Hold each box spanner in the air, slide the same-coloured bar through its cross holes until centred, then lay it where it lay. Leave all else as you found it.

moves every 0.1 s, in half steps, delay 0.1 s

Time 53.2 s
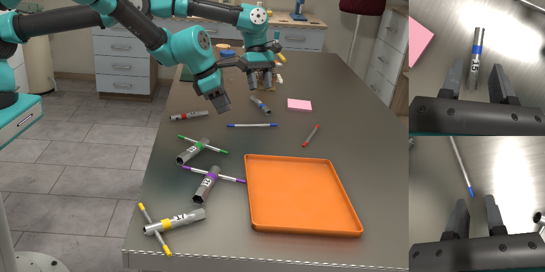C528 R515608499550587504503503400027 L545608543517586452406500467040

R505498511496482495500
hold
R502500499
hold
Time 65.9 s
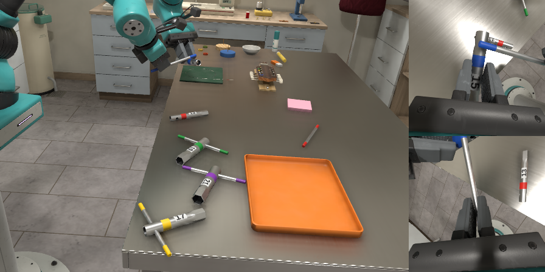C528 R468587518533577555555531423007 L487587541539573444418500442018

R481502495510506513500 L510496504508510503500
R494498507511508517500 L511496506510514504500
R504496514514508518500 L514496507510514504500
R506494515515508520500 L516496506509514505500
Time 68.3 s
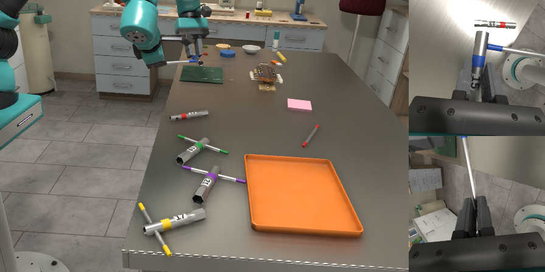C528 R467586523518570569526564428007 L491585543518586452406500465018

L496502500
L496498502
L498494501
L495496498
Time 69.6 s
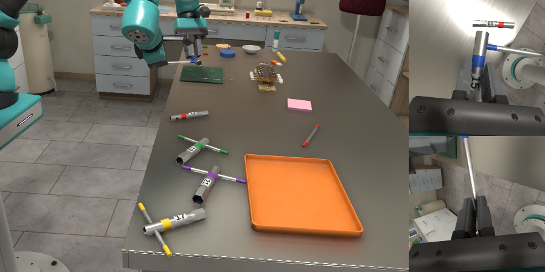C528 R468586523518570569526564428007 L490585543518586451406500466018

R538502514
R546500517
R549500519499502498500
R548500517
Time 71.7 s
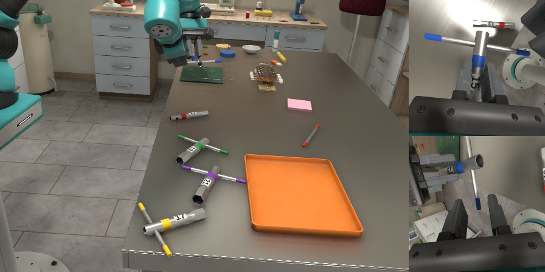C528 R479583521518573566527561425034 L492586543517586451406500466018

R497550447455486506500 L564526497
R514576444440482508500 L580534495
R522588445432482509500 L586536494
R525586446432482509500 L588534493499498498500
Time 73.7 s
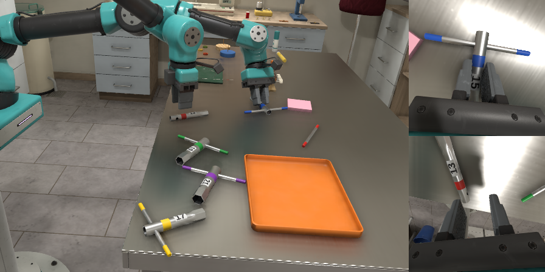C528 R484609501500600500544500410038 L546619539518586452406500465018

hold
hold
hold
hold
R502500504 L500494500
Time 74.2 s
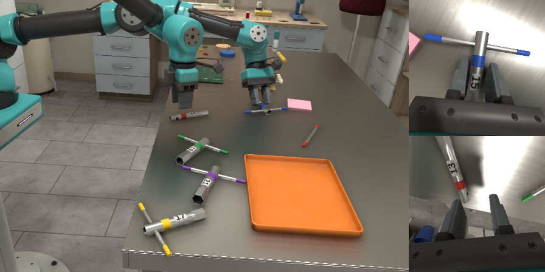C528 R484609501500600500544500410038 L547619539518586452406500465028

R501502508 L498486501500500500509
R504502516 L498468501
R508502525 L498452501500500500509
R509502531 L492440501
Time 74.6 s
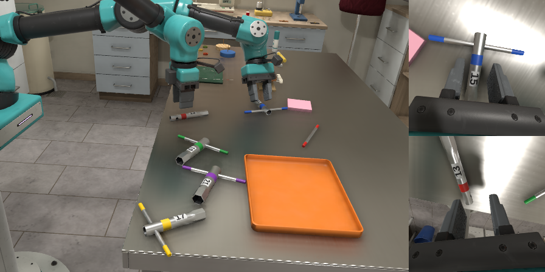C528 R485609504500600500544500410038 L546614539518586452406500465041

R508504534 L481438501
R507502527 L479446502
R506502519 L482462503
R502502510 L487478501
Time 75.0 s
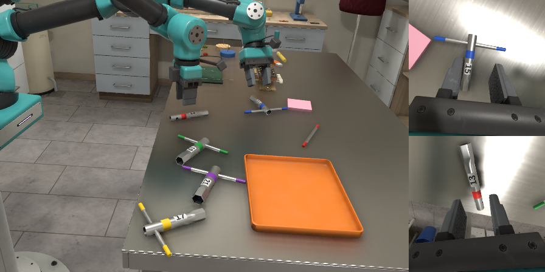C528 R487610510500600500544500410038 L542601540518586452406500465042

R502500504
hold
hold
R507516501500498500500
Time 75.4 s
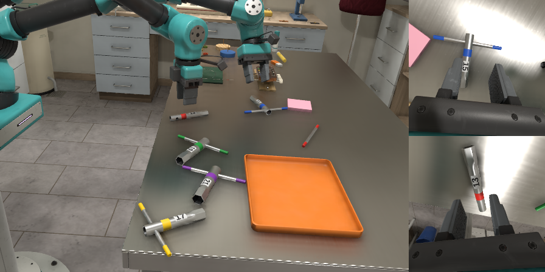C528 R487610511500600500544500410038 L541600540518586452406500465042

R512534504500496500500
R515550505
R516552506500496500500
R512544504
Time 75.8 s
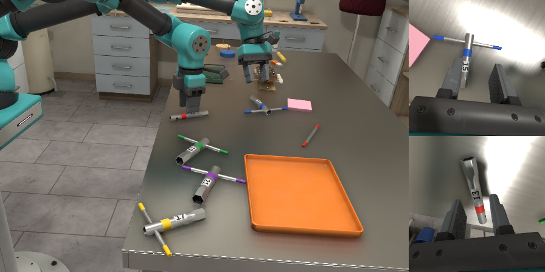C528 R490618512500600500545500411038 L542600540518586452406500465042

R507530501
R503514501
hold
hold
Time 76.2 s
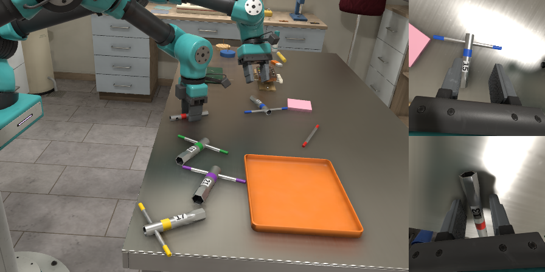C528 R491623512500600500546500411038 L542600540518586452406500465042

R500500500
R500500500500500500463
hold
hold
hold
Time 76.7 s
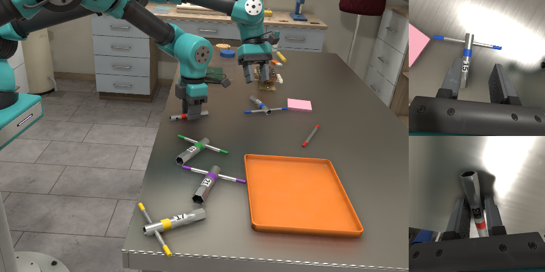C528 R491623512500600500546500411017 L542600540518586452406500465042

hold
hold
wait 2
R500488500 L501502497505508496500
R500474500 L503502492513516490500
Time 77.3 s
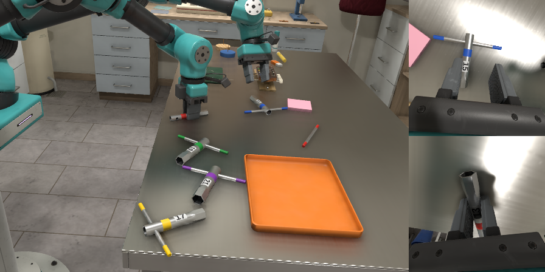C528 R491623512500600500546500411016 L542600540518586452406501466042

R500452496 L507504482524530484500
R499436487 L511506476531542476500
R499432466500496500500 L512508471537550474500
R496442445500494500500 L513506473539554473500
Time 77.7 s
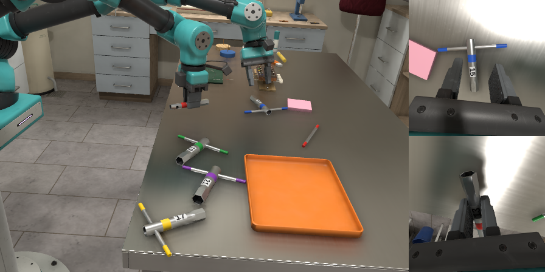C528 R491612510500600500547500412016 L543602536520591464402519493042

R498448423500492500500 L515506470539558475500
R496454413498490501500 L514504472540558477500
R495456406498488501500 L514506470541558479500
R495456406500488500500 L514506472540558481500
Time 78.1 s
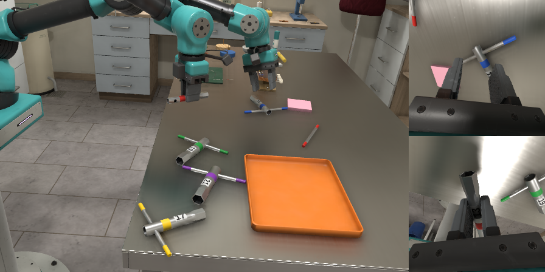C528 R490601493500600500553500415016 L546603529525595482414531542042

R497456404500490500500 L514506470541560483500
R497456406501490502500 L514504470541560483500
R497456406499490503500 L513504473540560486500
R496456408498490501500 L513506473540558487500
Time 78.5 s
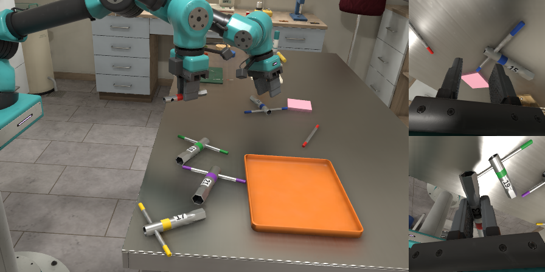C528 R489591472500600501560501420016 L550604523533594498447520583042

R495462420500490500500 L514504470541558489500
R497470436500492500500 L514504472542558491500
R498482460 L514504472542560491500
R499492483 L514502472543558493500
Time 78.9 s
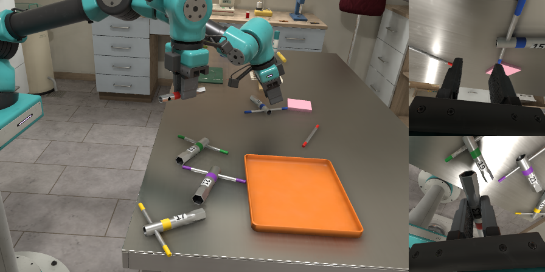C528 R489584456500600500565500424016 L553605516544589512496489599042

L514504472545558494500
L514504470543558495500
R500500500 L514502470544558497500
L514502470546558496500
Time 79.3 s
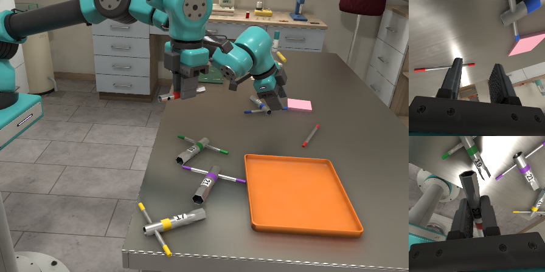C528 R489583455500600500565500424016 L555605511552583519532461586042

L514504470546558496500
L514504472545556499500
L514502470548556500500
R500500500500498500500 L514502470549556499500
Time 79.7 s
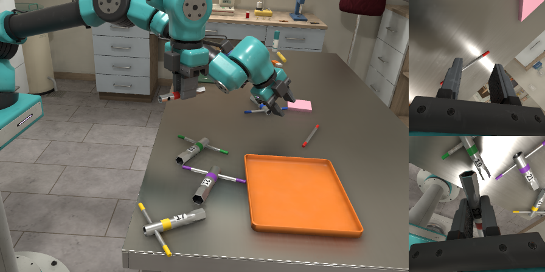C528 R489583455500600500565500424016 L559606504562575522562436546042

L514502470549554499500
L514504470548552500500
L514502470548554500500
L514502470549554499500
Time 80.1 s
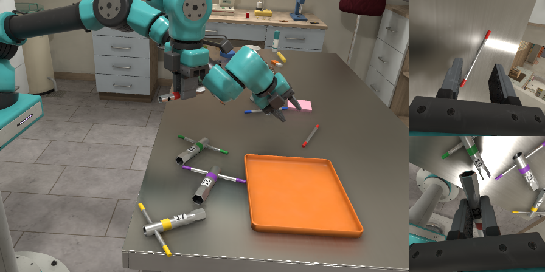C528 R489583455500600500566500425016 L561606497571567521570429491042

L514502470551552498500
L513504469551552498500
L513502469551552498500
L513504469551552498500
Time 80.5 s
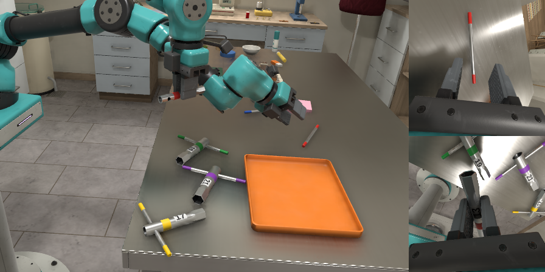C528 R489583455500600500566500425016 L565607490580559514552446434042

L513504469552550495500
L514502470552550495500
L511502469552548495500
L512502471550546494500
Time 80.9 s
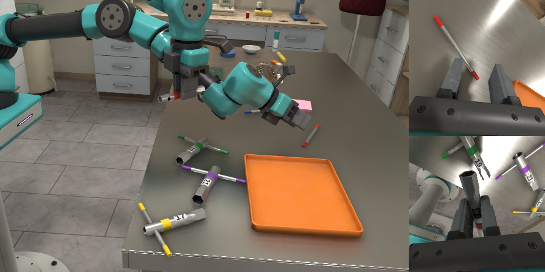C528 R489583455500600500566500425016 L567608483585552505519479404042

L510502476538536497500
L506502484527524497500
L502500490514512498500
hold
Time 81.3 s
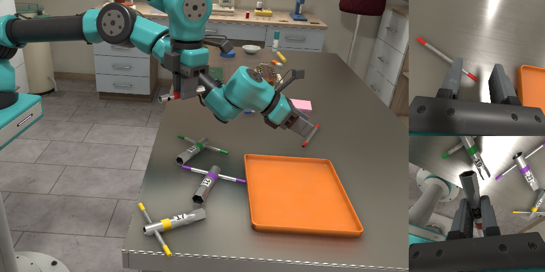C528 R489583455500600500566500425016 L569608479586550500499501400042

hold
hold
L505512502
L510524504
L516536506
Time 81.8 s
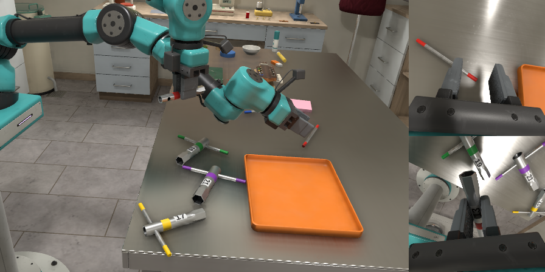C528 R489583455500600500566500425016 L569609479586550500499501400042

L518538506
L512536504
L504522500
L503510501
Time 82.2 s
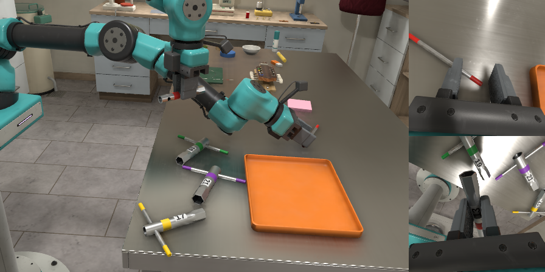C528 R489583455500600500566500425016 L572617480586550500499500400042

hold
hold
hold
L499502503
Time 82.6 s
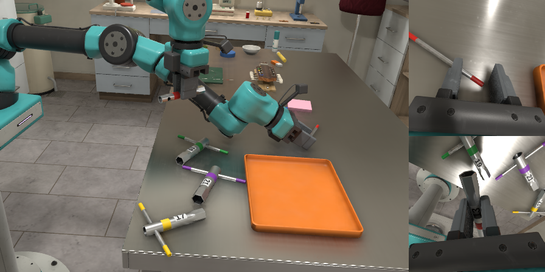C528 R489583455500600500566500425016 L573618481586550500499500400042

L498502505
L495502509499500503500
L494504511
L491504510500500506500
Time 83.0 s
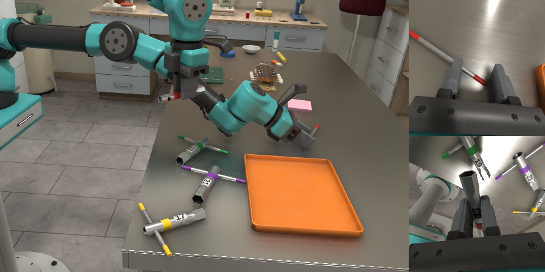C528 R489583455500600500566500425016 L572618482586551500500500400043

L488504512499502509500
L487504510500502511500
L488504512500500511500
L487504510500500511500
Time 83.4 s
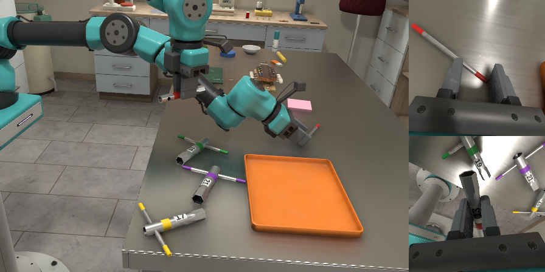C528 R489583455500600500566500425016 L570618484582557499499500400042

L486504512500500511500
L488504512499498509500
L489504511501498508500
hold
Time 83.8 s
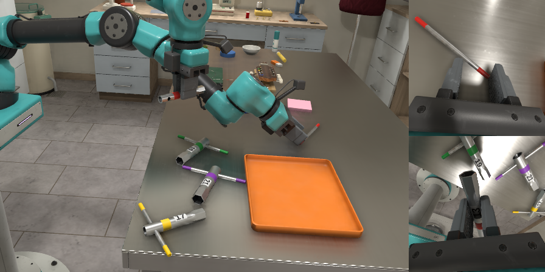C528 R489583455500600500566500425016 L568618486580560499499500400042

hold
hold
L496502495
L498502490
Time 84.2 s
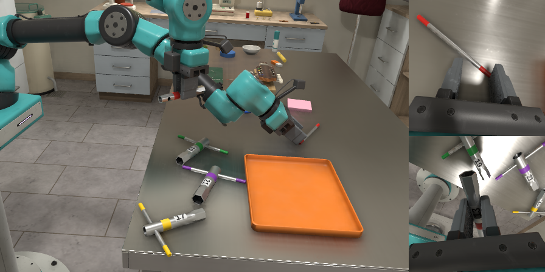C528 R489583455500600500566500425016 L567618487579562499499500400042

L505502487500498500500
L512502488500494500500
R500500500 L517502495501492497500
L514504498501494497500
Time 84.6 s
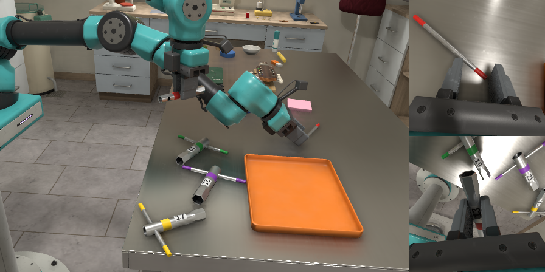C528 R489583455500600500566500425016 L568618485578562501501500400042

R500500500 L503502501500500500500
hold
hold
hold
hold
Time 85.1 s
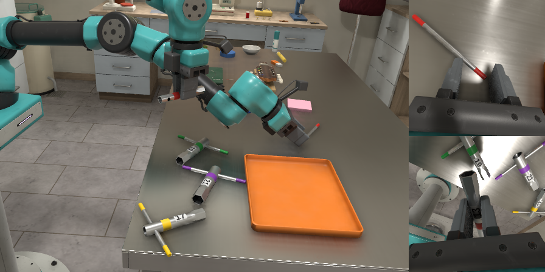C528 R489583455500600500566500425016 L568618485578562501501500400042

L502498499499498498500
L504496500
L508494499500498496500
L508496499500496496500
L508500499500496496500
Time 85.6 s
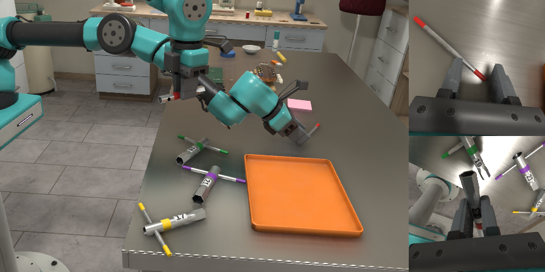C528 R489583455500600500566500425016 L569618485579561502503500400042

L508500499
hold
hold
L500502500
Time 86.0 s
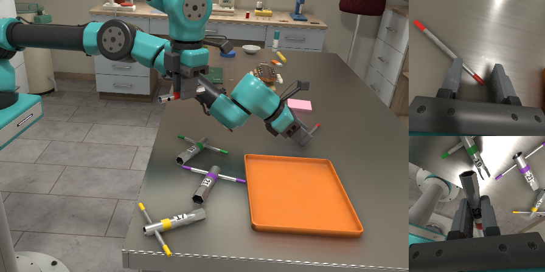C528 R489583455500600500566500425016 L571618485580560503504500400042

hold
hold
hold
L502500504
L500500506
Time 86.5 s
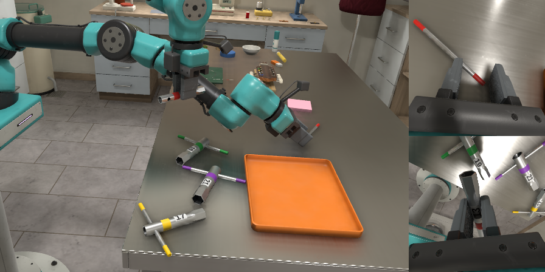C528 R489583455500600500566500425016 L571618485580559503504500400042

L500500511499498503500
L499500513500496504500
L495500515500496506500
L494500518500496506500
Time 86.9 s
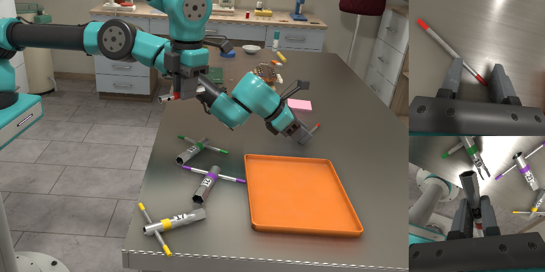C528 R489583455500600500566500425016 L571618487579561504506500400042

L496500517500496504500
L496500517500496504500
L494498518500496504500
L497500519500496504500
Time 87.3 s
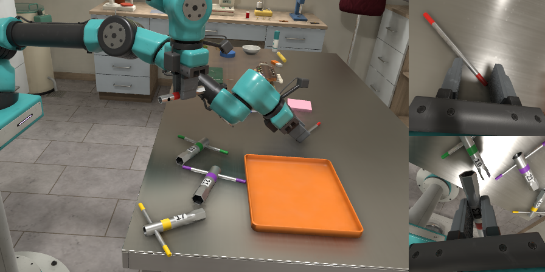C528 R489583455500600500566500425016 L570618491576564507509500400042

L497502519500496504500
L496502517499496503500
L496500517501496502500
L499500518501496502500
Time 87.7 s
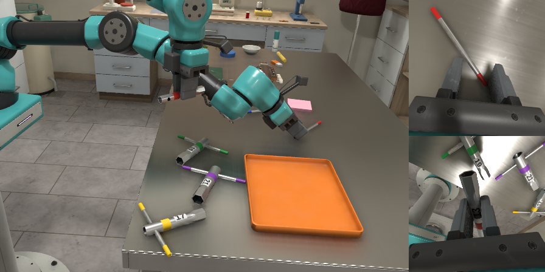C528 R489583455500600500566500425016 L569618495575566508512500401042

L499500518499496503500
L498500516499496503500
L499500507
hold
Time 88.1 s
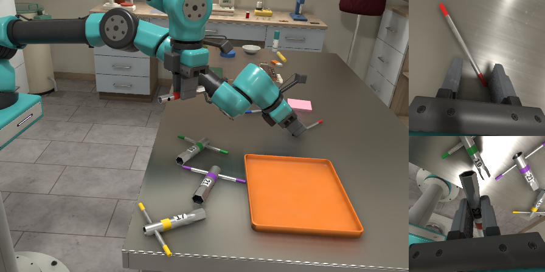C528 R489583455500600500566500425016 L568618498573567511515500401042

hold
hold
L497500508501498502500
L495502513500498504500
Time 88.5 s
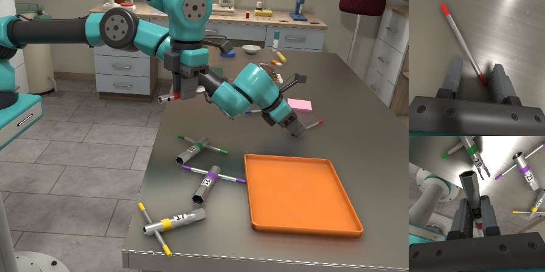C528 R489583455500600500566500425016 L568618499573567511515500401042

L494500518499498507500
L494500518499498507500
L493500520500496504500
L494502522500496504500
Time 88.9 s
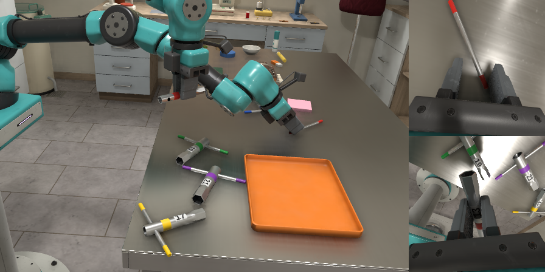C528 R489583455500600500566500425016 L567619503570571512517500401042

L496500521499498507500
L495500519499498507500
L496500521500496504500
L496500521
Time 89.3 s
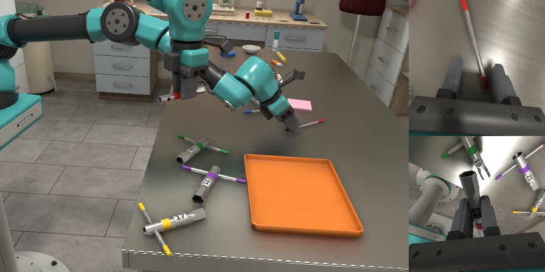C528 R489583455500600500566500425016 L566619507566574513519500402042

L499500522499498503500
L499500522500498504500
L497502519500496504500
L498500516
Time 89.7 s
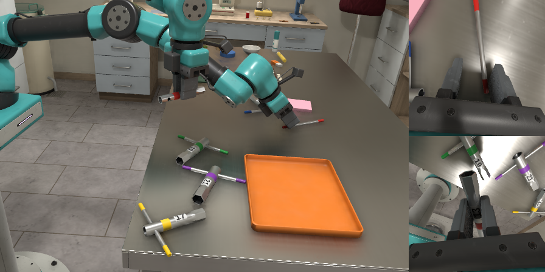C528 R489583455500600500566500425016 L565619512564575514521500402042

hold
hold
L500500500
hold
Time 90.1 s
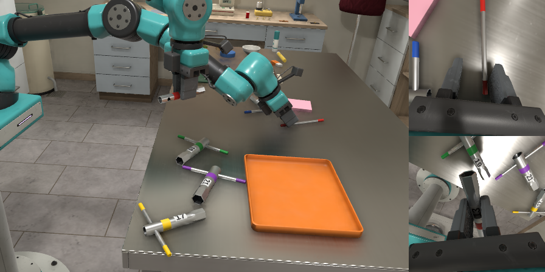C528 R489583455500600500566500425016 L565619513564576514522500402042

L500500500
L504500494500494500500
L506500489500488500494
L505500487500488500500
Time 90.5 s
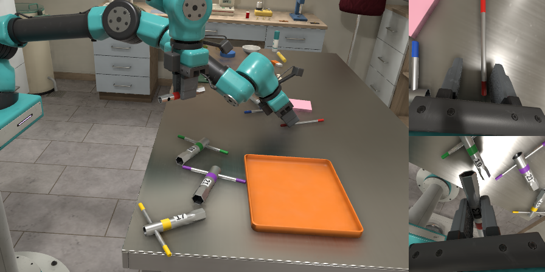C528 R489583455500600500566500425016 L566619512563576517526500403039

L505500491501490497487
L503502492501492497500
L501500493500494500500
hold
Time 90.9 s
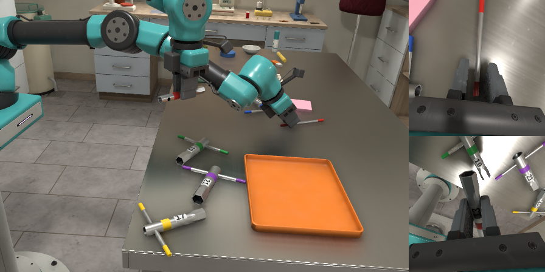C528 R489583455500600500566500425016 L567619511563575521532500405026

hold
hold
L500500500500500500474
hold
hold
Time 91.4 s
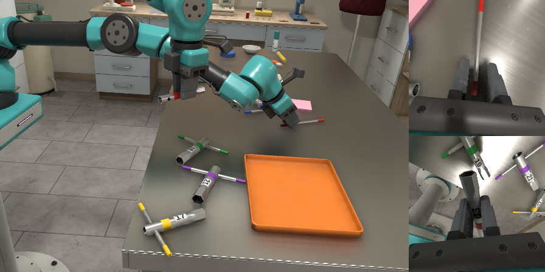C528 R489583455500600500566500425016 L567619510562575521532500405020

hold
hold
hold
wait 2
L498488501
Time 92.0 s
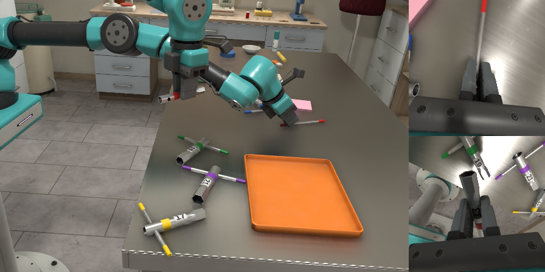C528 R489583455500600500566500425016 L567619510562575521532500405007

L492474501
L479454502502502499500
L466444501504506500500
L449450502507512501500
